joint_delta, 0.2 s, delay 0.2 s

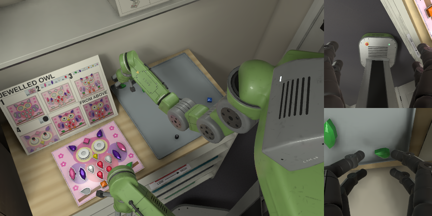R joints 40 19 20 64 143 99 80, 505 -592 56, 18 -30 -94, 87 49 1, 43, tips 18 -30 147, 18 29 146, -18 30 146, -18 -29 147. L joints -32 -33 85 58 124 142 -114, 389 5 135, 0 0 -100, 0 -100 0, 126, tips 18 74 147, 18 -74 147, -18 -74 147, -18 74 147. Torso joints 745. Base. Camera 291 284 1224, 2 -54 -84, -99 -11 5

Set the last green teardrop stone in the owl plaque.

R484593440408473442663500t500500500i500500500m500499500r500500500 L500498501501500501500500 B500500500
